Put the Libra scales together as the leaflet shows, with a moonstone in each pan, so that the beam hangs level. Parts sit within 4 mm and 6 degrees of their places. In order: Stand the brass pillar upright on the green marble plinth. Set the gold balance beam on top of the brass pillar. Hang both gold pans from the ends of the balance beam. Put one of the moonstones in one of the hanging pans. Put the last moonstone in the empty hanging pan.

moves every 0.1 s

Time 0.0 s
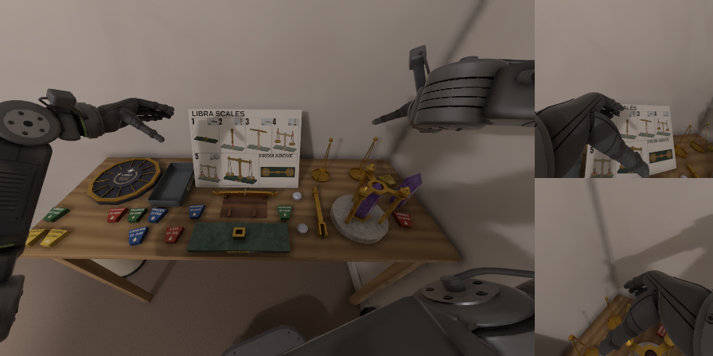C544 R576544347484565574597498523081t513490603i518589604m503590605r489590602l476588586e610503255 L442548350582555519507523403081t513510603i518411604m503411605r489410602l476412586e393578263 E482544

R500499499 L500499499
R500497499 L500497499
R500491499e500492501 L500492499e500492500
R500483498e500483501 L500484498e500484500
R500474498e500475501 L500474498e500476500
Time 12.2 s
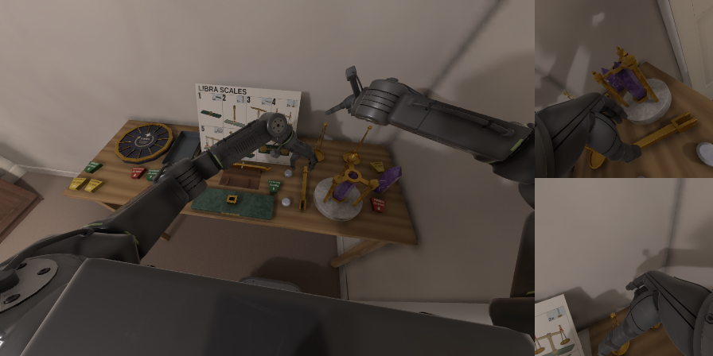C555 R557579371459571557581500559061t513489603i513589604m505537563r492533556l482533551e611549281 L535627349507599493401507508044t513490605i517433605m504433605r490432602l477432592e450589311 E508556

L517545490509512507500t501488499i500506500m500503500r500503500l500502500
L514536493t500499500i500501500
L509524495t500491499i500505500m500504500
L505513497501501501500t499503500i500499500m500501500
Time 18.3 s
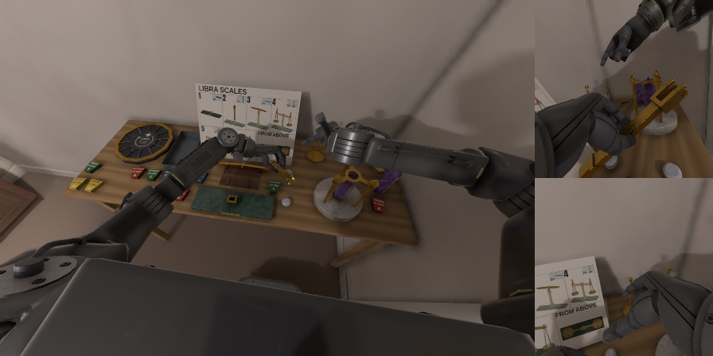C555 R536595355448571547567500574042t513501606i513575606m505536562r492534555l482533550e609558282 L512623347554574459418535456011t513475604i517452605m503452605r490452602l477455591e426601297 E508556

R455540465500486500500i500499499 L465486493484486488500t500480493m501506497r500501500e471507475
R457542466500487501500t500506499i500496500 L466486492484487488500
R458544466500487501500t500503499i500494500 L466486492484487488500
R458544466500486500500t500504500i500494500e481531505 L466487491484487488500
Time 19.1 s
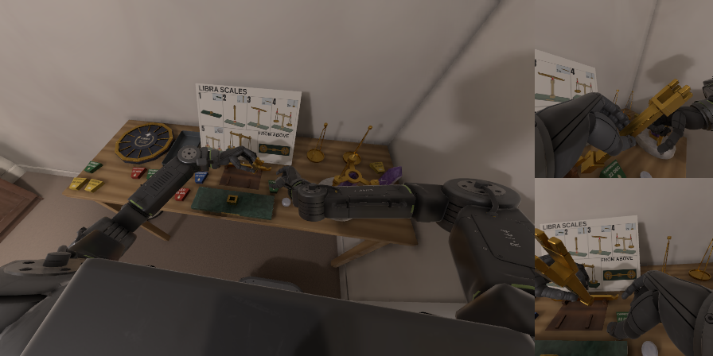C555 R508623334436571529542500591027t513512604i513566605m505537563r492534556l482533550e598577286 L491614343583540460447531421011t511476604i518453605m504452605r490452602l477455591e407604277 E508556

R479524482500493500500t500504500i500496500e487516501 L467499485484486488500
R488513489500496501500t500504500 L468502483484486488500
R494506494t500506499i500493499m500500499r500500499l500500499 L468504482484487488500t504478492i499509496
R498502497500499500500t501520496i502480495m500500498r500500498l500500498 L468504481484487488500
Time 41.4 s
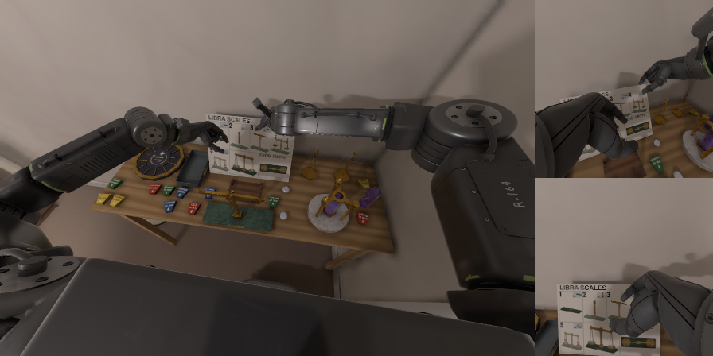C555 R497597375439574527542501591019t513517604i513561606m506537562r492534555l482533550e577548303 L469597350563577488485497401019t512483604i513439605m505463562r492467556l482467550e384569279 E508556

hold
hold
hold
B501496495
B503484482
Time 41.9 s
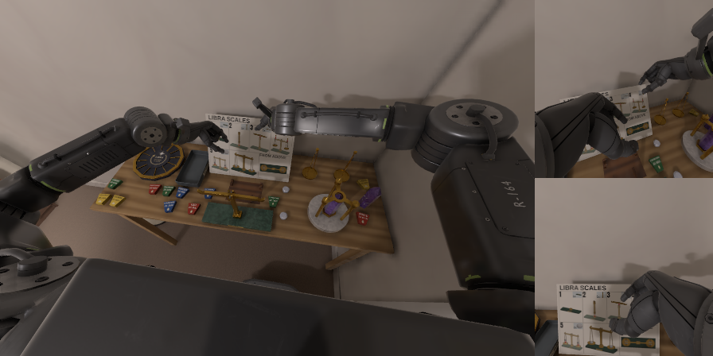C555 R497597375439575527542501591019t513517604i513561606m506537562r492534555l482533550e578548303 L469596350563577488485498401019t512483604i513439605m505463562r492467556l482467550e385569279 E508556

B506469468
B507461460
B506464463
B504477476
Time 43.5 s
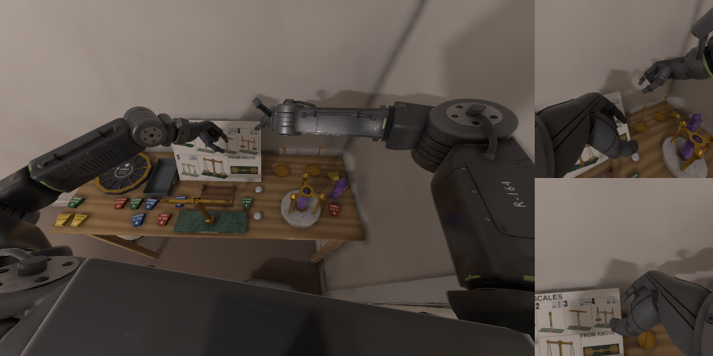C555 R497597375439575527542501591019t513517604i513561606m506537562r492534555l482533550e578548304 L469596350563577488485498401019t512483604i513439605m505463562r492467556l482467550e385569279 E508556

hold
R501499498e501511499
Re502530498
Re502550495
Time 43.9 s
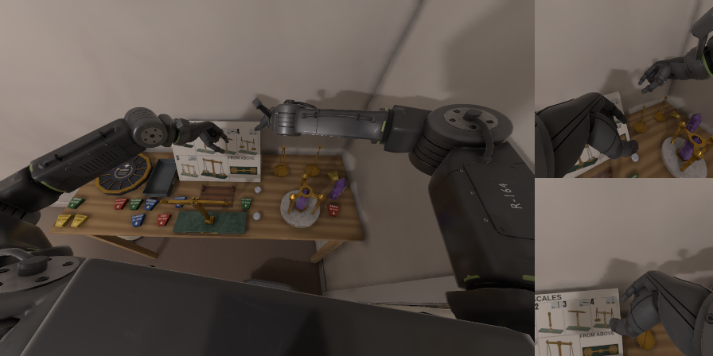C555 R496597374439574527542501591019t513517604i513561606m506537562r492534555l482533550e578551303 L469597350563577488485498401019t512483604i513439605m505463562r492467556l482467550e384569279 E508556

Re501560491
R502499499e496563488
Re488563486
Re482562483
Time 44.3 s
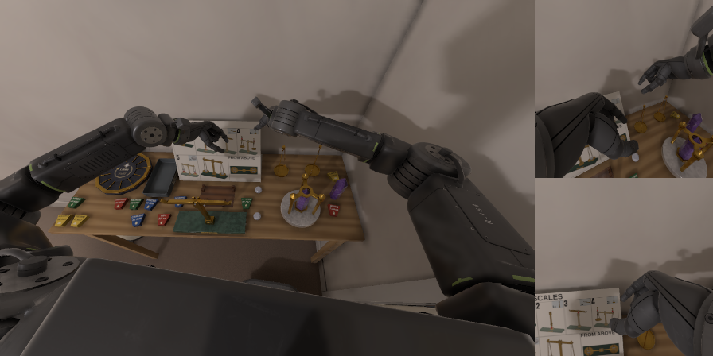C555 R496597374439575527542501591019t513517604i513561606m506537562r492534555l482533550e577570300 L469596350563577488485497401019t512483604i513439605m505463562r492467556l482467550e384569279 E508556

Re475560481
R502500499e468557479
Re461553477
Re455547475
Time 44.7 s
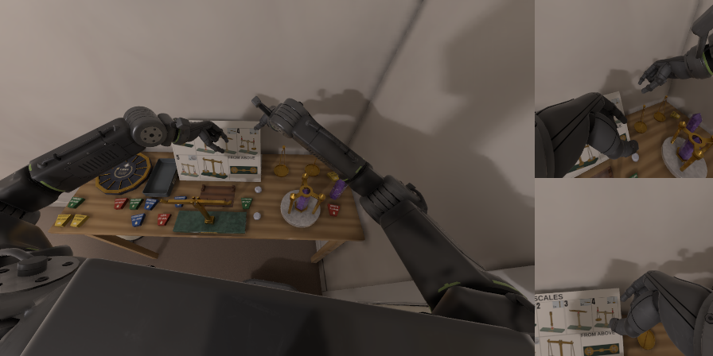C555 R496596374439575527541501591019t513517604i513561606m506537562r492534555l482533550e568589294 L469596350563577488485497401019t512483604i513439605m505463562r492467556l482467550e384569279 E508556

R503501499e458536478
Re471522485
hold
hold
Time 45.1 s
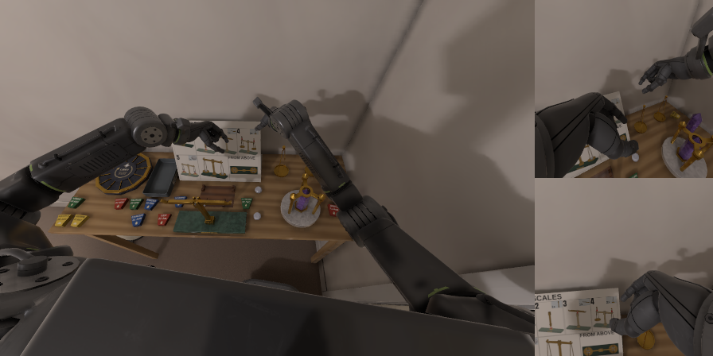C555 R497597375439575527542501591019t513517604i513561606m506537562r492534555l482533550e558598288 L469597350563577488485497401019t512483604i513439605m505463562r492467556l482467550e384569279 E508556

hold
hold
R508505500501501500500e509499501 L506504504
R515512502501502500500e520498501 L511509511500499499500
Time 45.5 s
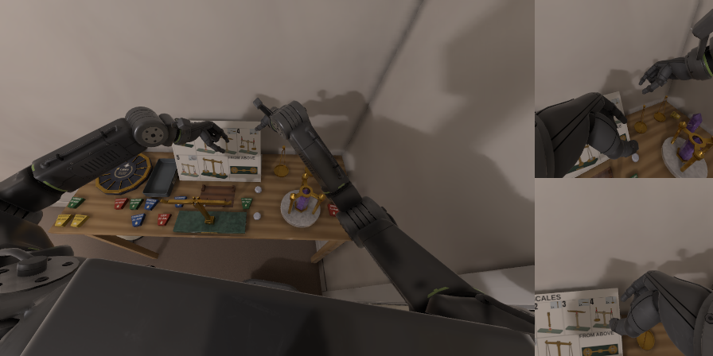C555 R498598375439574528542501591019t513517604i513561606m506537562r492534555l482533550e558598288 L470597351563577488485497401019t512483604i513439605m505463562r492467556l482467550e385569279 E508556

R528522505501503500500e534496500 L521517522500498499500
R539531508500504501500e543494498 L529524532501497498500
R548538510500505501500e542498492 L535530539501496498500
R552542510500506501500 L538533542501495498500
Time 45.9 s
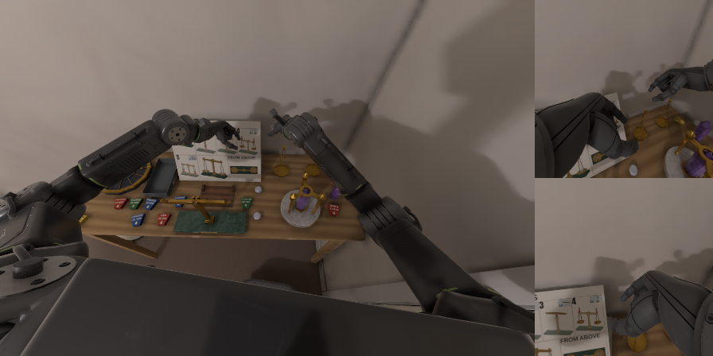C555 R510608378440574531547501588019t513517604i513561606m506537562r492534555l482533550e570597287 L478605361565575490488498401019t512483604i513439605m505463562r492467556l482467550e393579287 E508556

R553542509501506501500 L539535542501495498500
R554541509501506501500 L539535542501495498500
R556538510501506501500 L540536541501495498500
R559535511501507500500 L542537540501494498500
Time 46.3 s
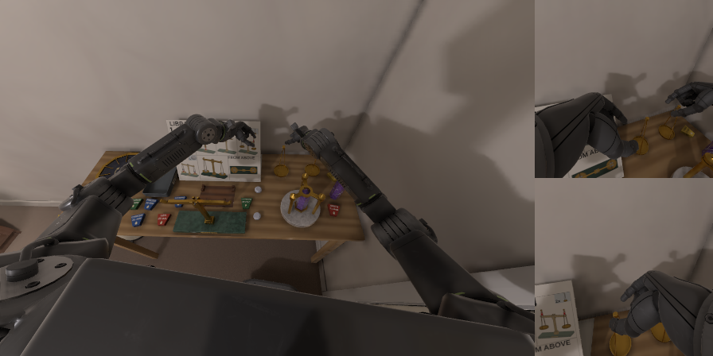C555 R527621381442573536553501585019t513517604i513561606m506537562r492534555l482533550e578600281 L491616376567574494492498400019t512483604i513439605m505463562r492467556l482467550e409589296 E508556

R562530511501507500500 L543538538501494498500
R564527511501507500500 L543538537502494498500
R565522511501507501500 L542537535502495498500
R565519511501507501500 L539535532502495498500
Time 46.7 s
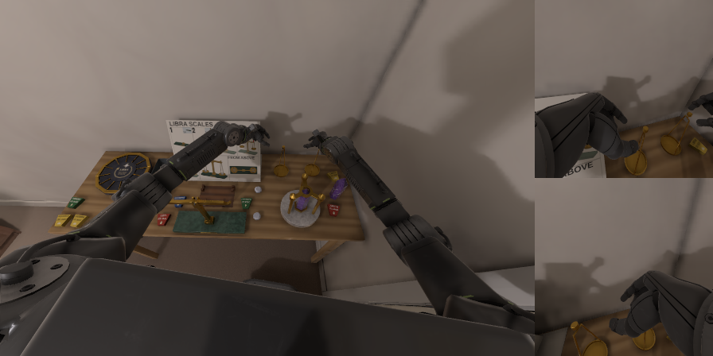C555 R548630385444572541559500581019t513517604i513561606m506537562r492534555l482533550e584601277 L505629388570572498498499400019t512483604i513439605m505463562r492467556l482467550e427594303 E508556

R563516511501507500500 L531528525501496499500
R559514510501506500500 L522521517501496499500
R547510508501505500500 L512512510
R534507505500504500500
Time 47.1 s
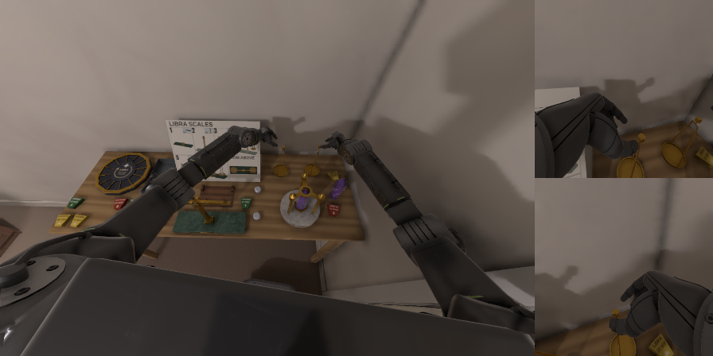C555 R566635389446572545564500577019t513517604i513561606m506537562r492534555l482533550e588598276 L512636394571571501501500400019t512483604i513439605m505463562r492467556l482467550e440594307 E508556

R520504502500503500500 L501501501
hold
hold
R500499499
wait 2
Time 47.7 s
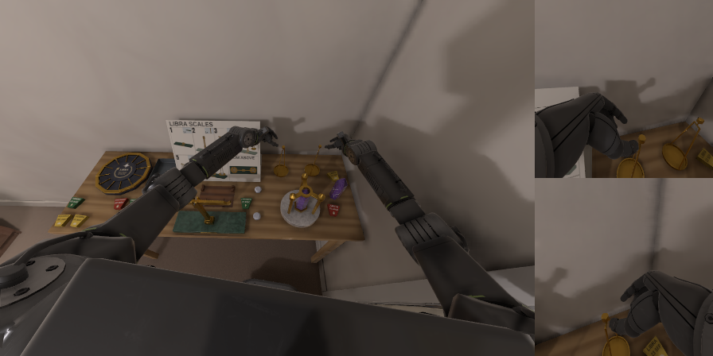C555 R570636390447572546565500576019t513517604i513561606m506537562r492534555l482533550e589598277 L512636395571571501502500400019t512483604i513439605m505463562r492467556l482467550e442594307 E508556

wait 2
R498498498 L498498498
L498497497
hold
R498499499
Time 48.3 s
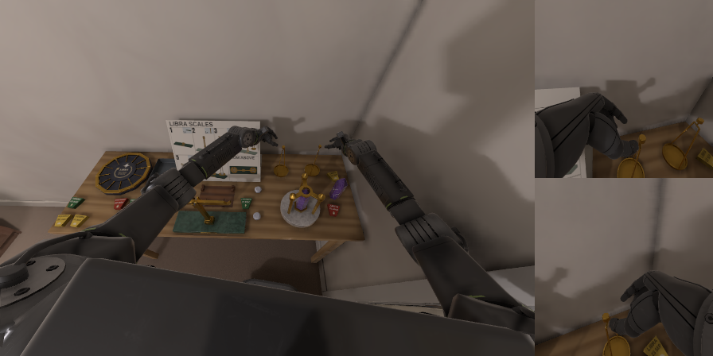C555 R570636390447572546565500576019t513517604i513561606m506537562r492534555l482533550e589598277 L512636394571571501502500400019t512483604i513439605m505463562r492467556l482467550e441594307 E508556

hold
R499499499
hold
R498501499t500501500i500499499 L502501499t500499500
R495507502 L506506499
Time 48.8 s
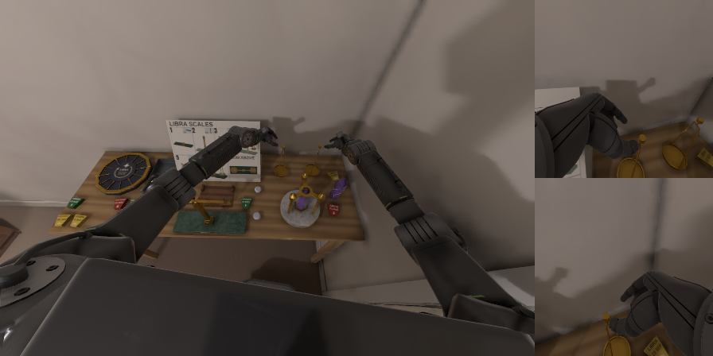C555 R569636390447572546565500576018t513518604i513561605m506537562r492534555l482533550e589598277 L512636394571571501502500400019t512483604i513439605m505463562r492467556l482467550e441594307 E508556

R490513505i500499500 L512512499i500502500
R487518509t500505500i500495500r500500499 L517518499t500494499i500507499m500500499r500499499l500500499
R485519510t500503500i500498500r499500500 L519520499t500497500i500503500m500501500r500499500l499500500
R487517509t500503500i500498500r499500500 L517518499t500496499i500504499l500500499
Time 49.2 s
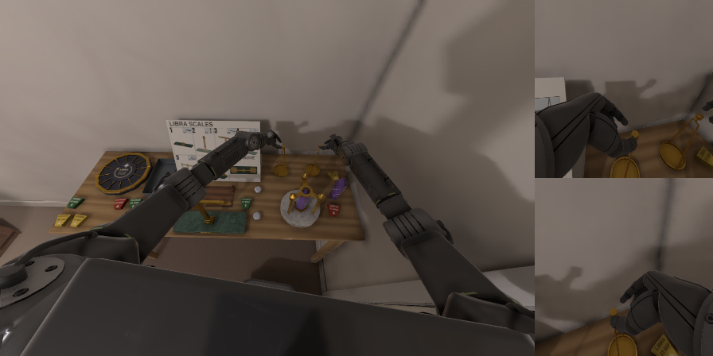C555 R565642393447572545565500576013t513521604i513558605m506537562r491534555l482533550e583598280 L517642395571571501501500400013t512479604i513443605m505464562r492466555l482467550e448594307 E508556

R490514506500500499500t500499500r500500501 L513514498t500500501i499499500m500500501l500500501
Rt500502500i500498500r501500500 Ll501500500
Rt500499500i499500500
Ri500501500 Li500499500r500501500
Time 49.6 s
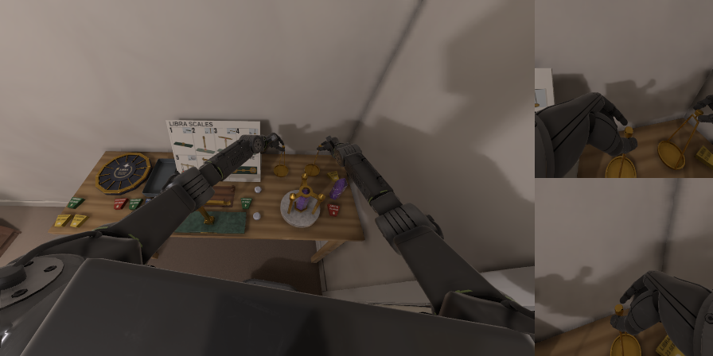C555 R564645395447572545565500576013t513521604i513557605m506537562r492534555l482533550e579597283 L520645395571571501502500400013t512479605i512442605m505463562r492466556l482467550e453594307 E508556

Rt500503500i500497500 Lt500495499i500504500
Rt500504500i500496500 Lt500494499
Rt500504500i500496500 Lt500494500i500504500
Rt500504500i500496500 Li500505500
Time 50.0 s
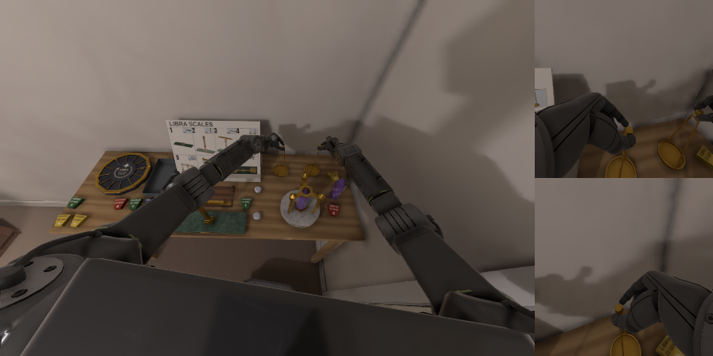C555 R564645395448572545565500576008t513525604i513554605m506537562r492534555l482533550e579597283 L520645395571571501502500400007t512474605i513446605m505463562r492467556l483467550e454594307 E508556

Ri501496500 Lt500502500
Rt500504500i501496500 Li500505500
Rt500504500i501495500 Li500505500
Rt499500500i500499500 Li500505500
